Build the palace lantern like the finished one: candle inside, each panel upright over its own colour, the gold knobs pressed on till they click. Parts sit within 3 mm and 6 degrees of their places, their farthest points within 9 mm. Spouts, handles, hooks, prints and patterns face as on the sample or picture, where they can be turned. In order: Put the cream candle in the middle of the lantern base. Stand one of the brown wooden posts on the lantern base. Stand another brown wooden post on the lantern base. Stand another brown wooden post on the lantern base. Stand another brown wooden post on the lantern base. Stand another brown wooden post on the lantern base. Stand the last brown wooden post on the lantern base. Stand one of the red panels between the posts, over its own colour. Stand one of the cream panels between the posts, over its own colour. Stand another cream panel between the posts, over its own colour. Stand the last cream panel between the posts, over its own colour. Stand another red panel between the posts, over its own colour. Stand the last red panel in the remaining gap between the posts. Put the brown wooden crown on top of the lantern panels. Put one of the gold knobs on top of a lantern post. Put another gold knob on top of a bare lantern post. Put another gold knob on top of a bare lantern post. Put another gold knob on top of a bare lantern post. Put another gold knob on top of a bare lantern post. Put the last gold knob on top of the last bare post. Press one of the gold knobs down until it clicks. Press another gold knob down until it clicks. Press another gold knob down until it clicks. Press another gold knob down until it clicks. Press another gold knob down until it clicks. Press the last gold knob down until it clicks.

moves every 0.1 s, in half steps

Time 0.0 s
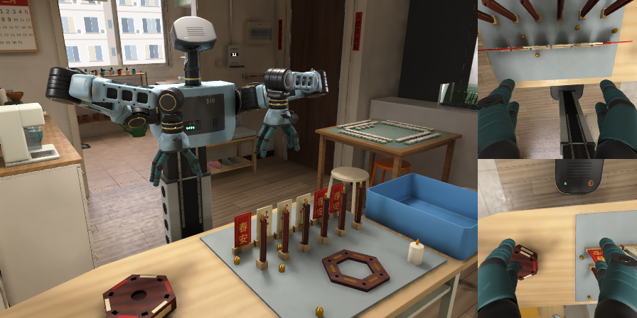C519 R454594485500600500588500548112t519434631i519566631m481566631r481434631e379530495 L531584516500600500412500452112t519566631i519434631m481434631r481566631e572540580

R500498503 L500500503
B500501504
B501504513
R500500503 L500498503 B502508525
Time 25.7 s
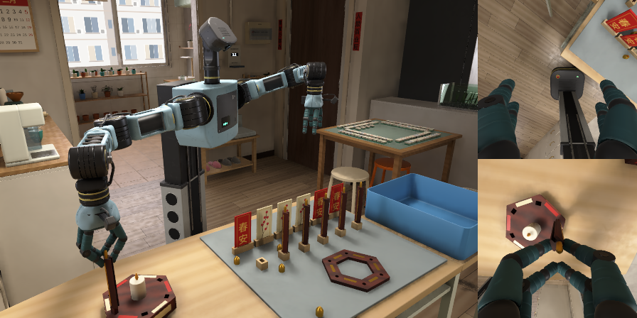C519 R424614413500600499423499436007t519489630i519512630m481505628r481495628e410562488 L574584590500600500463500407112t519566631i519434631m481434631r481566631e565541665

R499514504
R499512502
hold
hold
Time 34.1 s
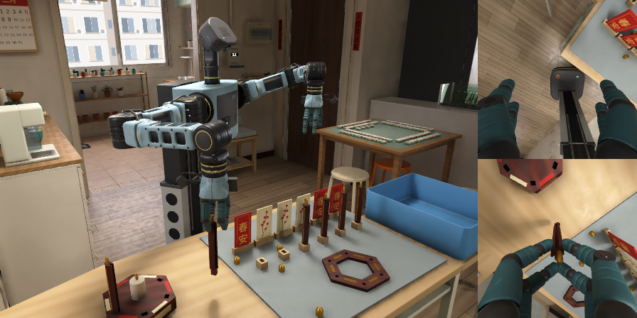C519 R485607432501600501520499598007t519489629i519512630m481506627r481496627e424558478 L574584589500600500463500407112t519566631i519434631m481434631r481566631e565541665

R438498450500618503500e490502502
R438498450499618502500e493504502
R436498449500618500500e494504500
R435498447500618500500e500502500
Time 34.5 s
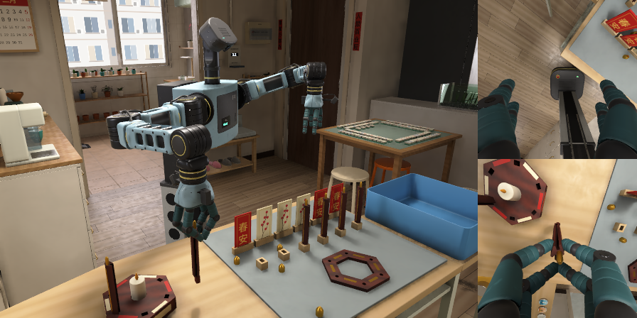C519 R474607422501600501580499560007t519489629i519512630m481506627r481496627e423558479 L574584589500600500463500407112t519566631i519434631m481434631r481566631e565541665

R433500446500618500500e504500495
R431500445499618502500e510500495
R428498442499618502500e515498492
R425498440499616502500e522498487
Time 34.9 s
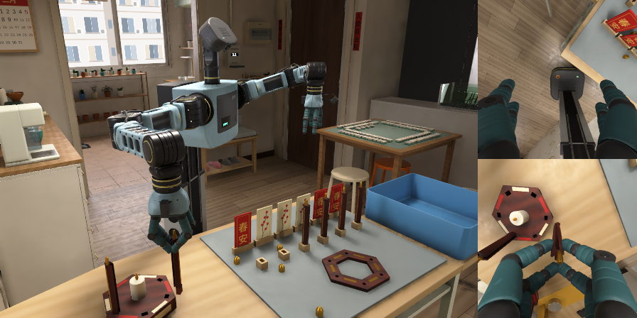C519 R462607411501600501600499491007t519489629i519512630m481506627r481496627e424558478 L574584589500600500463500407112t519566631i519434631m481434631r481566631e565541665

R424498438499614502500e531498485
R424500438499608502500
R431498442499592502500
R443498452499572502500
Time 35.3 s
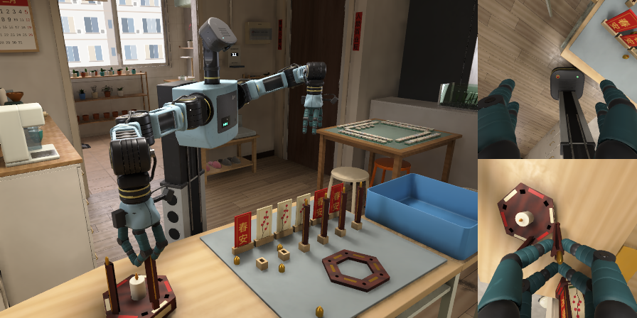C519 R449607400501600501575500434007t519489629i519512630m481506627r481496627e430558475 L574584589500600500463500407112t519566631i519434631m481434631r481566631e565541665

R464498472499544502500
hold
hold
hold
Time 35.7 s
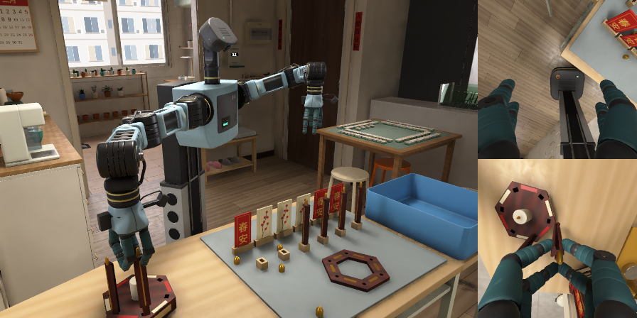C519 R445607397500600501565500424007t519489629i519512630m481506627r481496627e435557473 L574584589500600500463500407112t519566631i519434631m481434631r481566631e565541665

hold
R494502513
R488508527
R483512535
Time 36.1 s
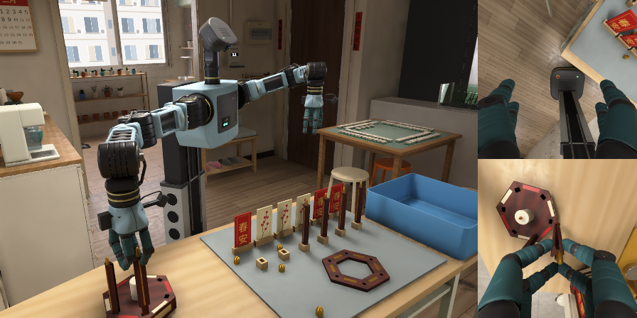C519 R444608400500600500566500424007t519489629i519512630m481506627r481496627e432557475 L575584589500600500463500407112t519566631i519434631m481434631r481566631e565541665

R483512535
R488512527
R493512518
R498512509
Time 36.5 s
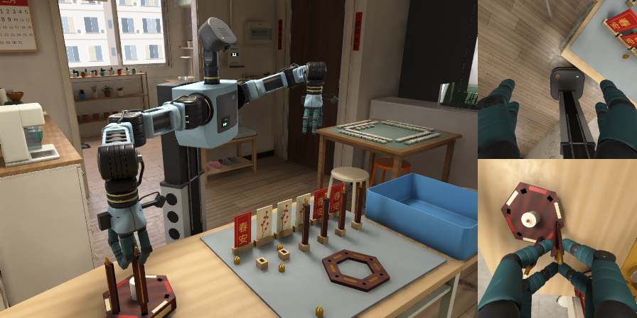C519 R442611404500600500566500425007t519489629i519512630m481506627r481496627e424558478 L574584590500600500463500407112t519566631i519434631m481434631r481566631e565541665

R499510504
R497510503
R497510503
hold
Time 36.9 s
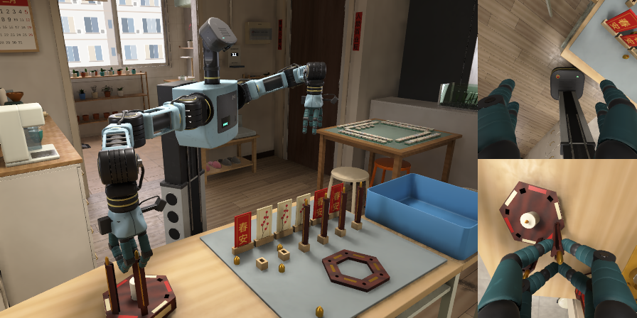C519 R442613404500600500566500425007t519489629i519512630m481506627r481496627e424558478 L574584589500600500463500407112t519566631i519434631m481434631r481566631e565541665

hold
hold
hold
R499506504497500500500t500517492i500472484
R498510509496500499500
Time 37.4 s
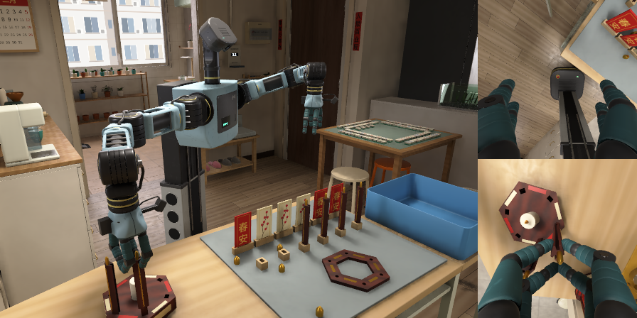C519 R442613404500600500566500425007t519489629i519512630m481506627r481496627e424558478 L574584589500600500463500407112t519566631i519434631m481434631r481566631e565541665

R498514509
R498514506
hold
hold
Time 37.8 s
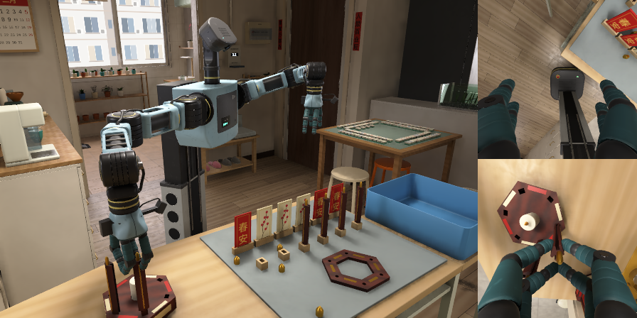C519 R442615405501600499566498425007t519489629i519512630m481506627r481496627e422558479 L574584590500600500463500407112t519566631i519434631m481434631r481566631e565541665

hold
R497504500
hold
R499504502
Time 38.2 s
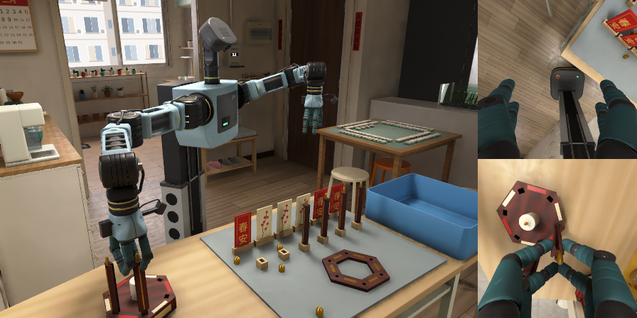C519 R442615405501600499566499424007t519489629i519512630m481506627r481496627e422558479 L574584590500600500463500407112t519566631i519434631m481434631r481566631e565541665

R499508502
R499514502
R499518502
R499516502
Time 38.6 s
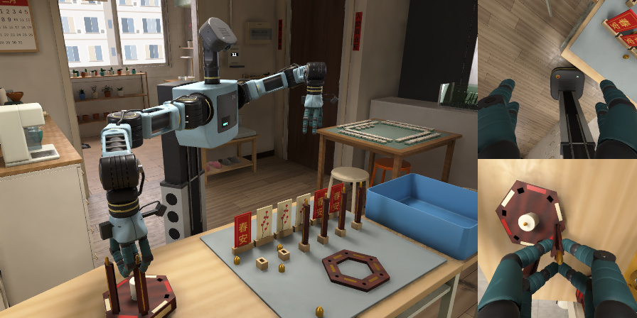C519 R442617405501600499566498424007t519489629i519512630m481506627r481496627e422558479 L574584590500600500463500407112t519566631i519434631m481434631r481566631e565541665

R499514502
hold
R500508500
hold
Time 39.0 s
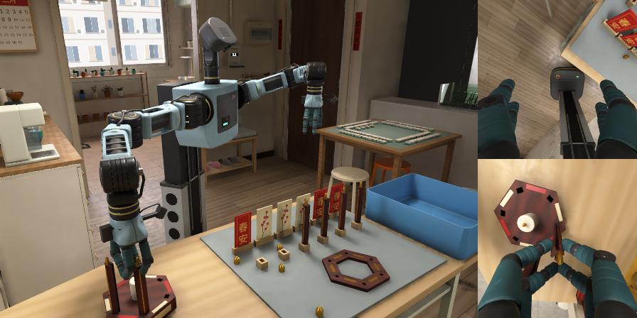C519 R442618405501600499566498424007t519489629i519512630m481506627r481496627e422558479 L574584590500600500463500407112t519566631i519434631m481434631r481566631e565541665

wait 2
R497502500t500509497i500485493m500489495r500510495
R497498500t500499500i500501500m500501500r500501500
Rt500498500i500502500m500502500r500498500
Rt500496500i500504500m500504500r500496500
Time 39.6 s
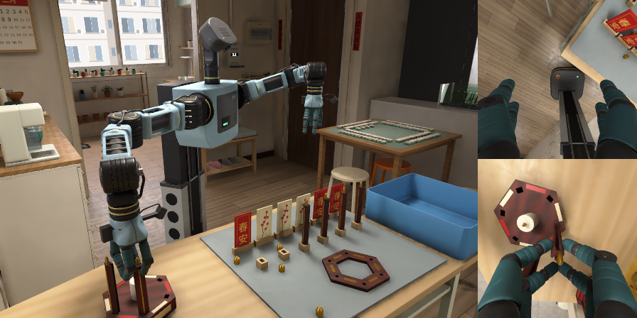C519 R442618404501600499566499424010t519487630i519514630m481508628r481495628e422558479 L574584589500600500463500407112t519566631i519434631m481434631r481566631e565541665

R500498503t500493500i500507500m500508501r500490501
Rt500491501i500509501m500510502r500488502
Rt500494501i500506501m500510503r500488503
R499492504t500496501i500504501m500508502r500490502
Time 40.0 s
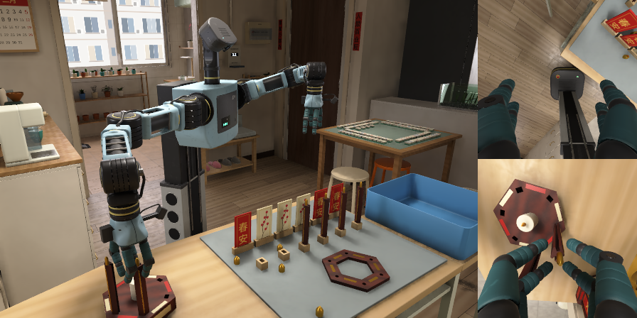C519 R442618404501600499566499425026t519479630i519521630m481517629r481484629e422558479 L574584589500600500462500407112t519566631i519434631m481434631r481566631e565541665

R500468503m500506502e497502500
R505442507500498500500m500504501r500496501e494500500
R538428529500486500500i500501500e489500507
R575434553499474502500t500499500e484500510
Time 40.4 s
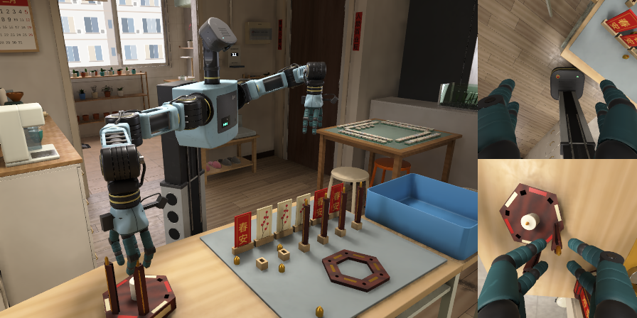C519 R444610406501600499567498426029t519478631i519522631m481522631r481478631e421558480 L574584589500600500463500407112t519566631i519434631m481434631r481566631e565541665

R608454573499462502500r500499500
R626474586500452500500
R634488592503444500500
R636494594503440500500
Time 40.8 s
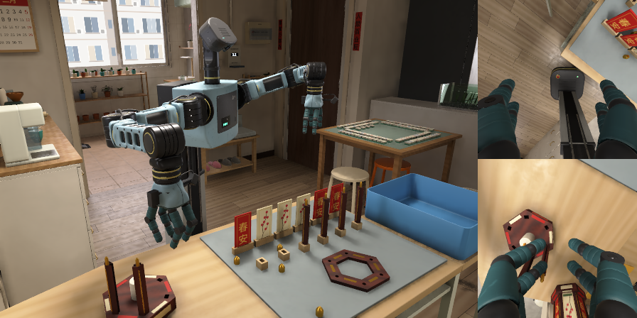C519 R465604419500600498585498447030t519477631i519523631m481522631r481477631e419558481 L574584590500600500463500407112t519566631i519434631m481434631r481566631e565541665

R637494592503436500500
R637494592503434500500
R636494594503432500500
R636494594503430500500
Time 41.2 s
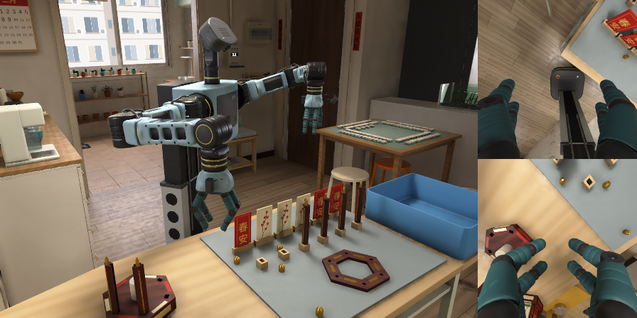C519 R489604434500600499599500483030t519477631i519523631m481522631r481477631e426557477 L574584589500600500463500407112t519566631i519434631m481434631r481566631e565541665

R636494594502430501500
R637496592500430500500
R637496592500430500500
R637494592501432498500e610494478 Le501502498
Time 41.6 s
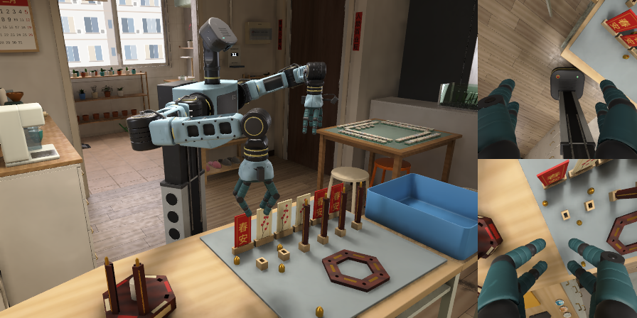C519 R514603450499600499597501526030t519477631i519523631m481523631r481477631e441557472 L574584589500600500463500407112t519566631i519434631m481434631r481566631e565541665

R636494594501436498500e617490486
R634494592501440498500
R633496591500444500500
R628502587500450500500
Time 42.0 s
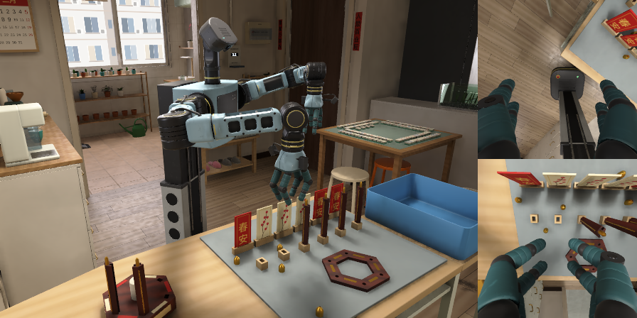C519 R538602465499600499580501560030t519477631i519523631m481523631r481477631e462556470 L574584589500600500463500407112t519566631i519434631m481434631r481566631e565541665

R604518572500462500500
R574532552500474497500
R538530529
hold
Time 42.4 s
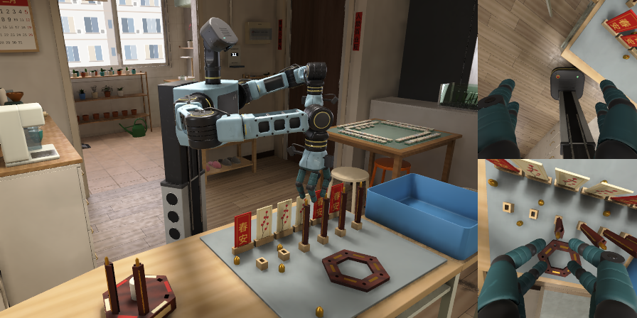C519 R553607476499600499568501574030t519477631i519523631m481523631r481477631e477557473 L575584590500600500463500407112t519566631i519434631m481434631r481566631e565541665

hold
R499500502500500500500
hold
hold
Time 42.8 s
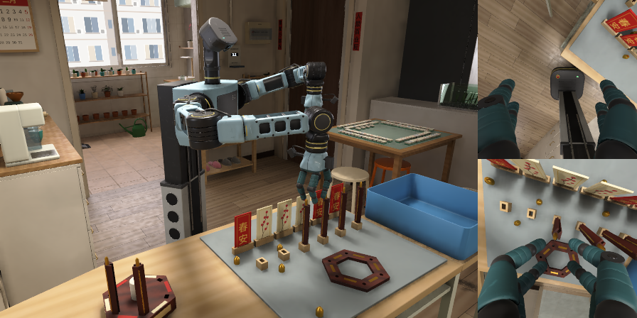C519 R554607476500600499567501574030t519477631i519523631m481523631r481477631e477557473 L574584590500600500463500407112t519566631i519434631m481434631r481566631e565541665

R500512500
R500528497501500498500
R498542496
R497548497
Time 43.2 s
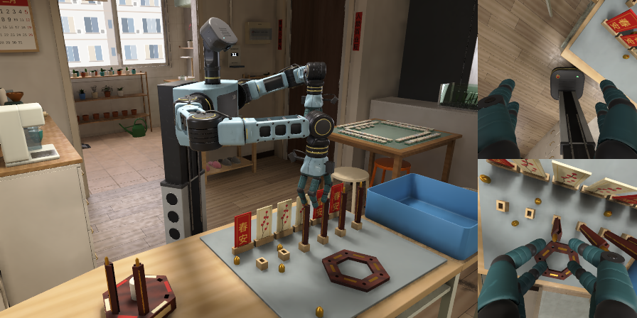C519 R554612475500600500567500574030t519477631i519523631m481523631r481477631e477559473 L574584590500600500463500407112t519566631i519434631m481434631r481566631e565541665

R498540499
R499530502
R499516502
hold
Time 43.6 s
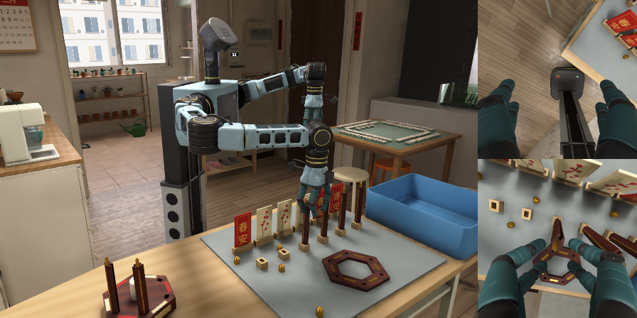C519 R554618475500600500567500574030t519477631i519523631m481523631r481477631e477561473 L575584590500600500463500407112t519566631i519434631m481434631r481566631e565541665

hold
hold
R497500503t500505500i500494500m500494500r500505500
Rt500511500i500488500m500488500r500512500
Rt500511500m500489500
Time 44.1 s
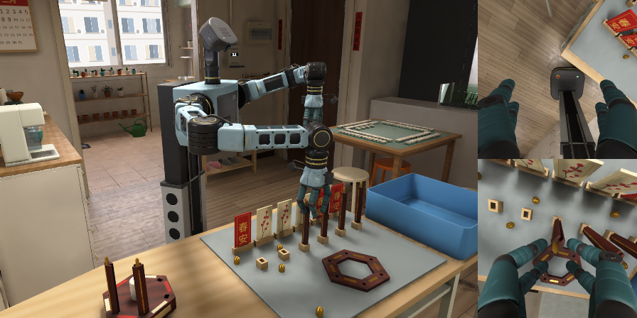C519 R554618475500600500567500574022t519481631i519519631m481519631r481481631e477561473 L574584590500600500463500407112t519566631i519434631m481434631r481566631e565541665

R499500502t500503500i500495499m500494499r500505499
Rt500509496i500485494m500485493r500515494
Rt500515493i500477488m500477488r500522489
Rt500518492i500475486m500476486r500524487
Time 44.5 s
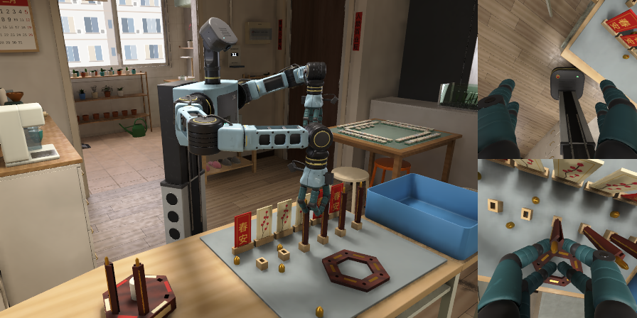C519 R554618475500600500567500574008t519487630i519511630m481505628r481494628e477561473 L574584590500600500463500407112t519566631i519434631m481434631r481566631e565541665

Rt500517492i500475487m500481489
Rt500517492i500475486m500481489r500519489
R499492502i500474485m500480488r500520488
R499470502500502500500t500517492i500473485
R492446501t500518491m500479487r500521487
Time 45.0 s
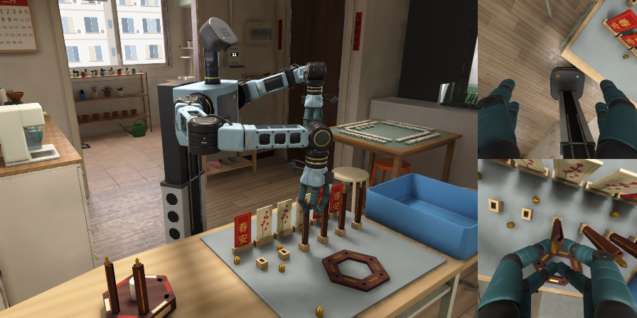C519 R554617475500600500568500574007t519488630i519511630m481504627r481494628e477560473 L574584590500600500463500407112t519566631i519434631m481434631r481566631e565541665

R458436485500504500500i500472484
R418440470500508500500
R378460452500512500500
R356478444500516500500
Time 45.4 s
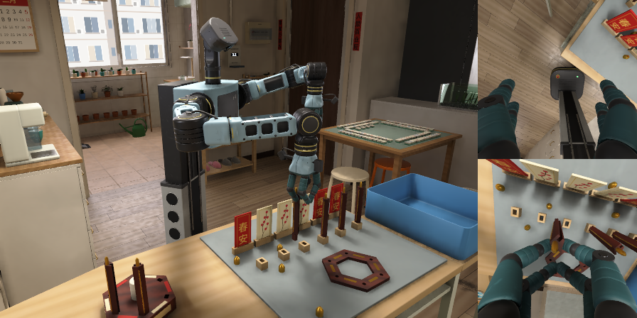C519 R543607470501600500571500571007t519488630i519511630m481504627r481494628e465558470 L575584590500600500463500407112t519566631i519434631m481434631r481566631e565541665

R346492438502518501500
R346498438502520501500
R346500438500520503500
R344502439500522503500
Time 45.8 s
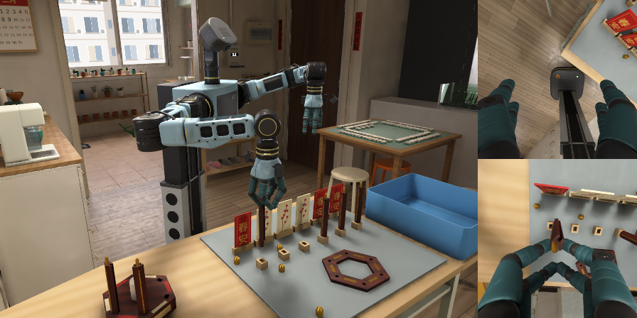C519 R516606459501600500578499562007t519488630i519511630m481504627r481494628e440558472 L574584589500600500463500407112t519566631i519434631m481434631r481566631e565541665

R342502440500522503500
R342500440500524503500e391504552 Le501502498
R343500438500524503500e404508555
R344500439500524503500
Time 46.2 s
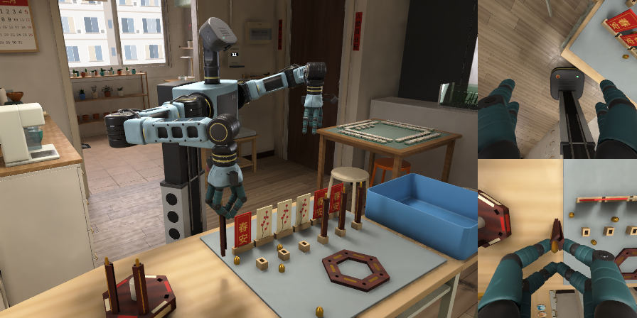C519 R488606448501600500586499550007t519488630i519511630m481504627r481494628e419558481 L574584590500600500463500407112t519566631i519434631m481434631r481566631e566541665

R344502439500524503500
R343500438499524502500
R343500438499524502500e448500546
R343500438499522502500e464504540
